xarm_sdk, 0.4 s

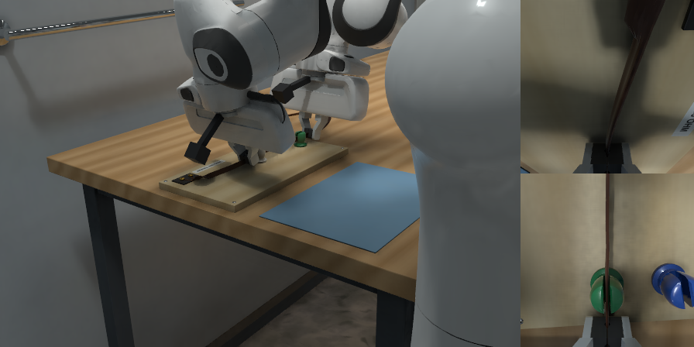R 592 4 30, -2 24 -97, 100 8 0, 1. L 578 168 29, 4 -29 -95, 99 12 0, 1. Camera -116 737 341, 71 -61 -36, -66 -75 -4
right.set_servo_cartesian([591.8, 3.7, 29.6, -179.8, -13.9, 94.7])
right.set_gripper_position(10)
left.set_servo_cartesian([577.9, 167.6, 29.1, 179.8, 17.3, 97.0])
left.set_gripper_position(10)

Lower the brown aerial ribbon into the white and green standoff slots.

right.set_servo_cartesian([591.6, 2.2, 28.9, -179.6, -13.9, 94.5])
right.set_gripper_position(276)
left.set_servo_cartesian([577.3, 168.7, 27.4, 179.9, 17.1, 97.0])
left.set_gripper_position(276)
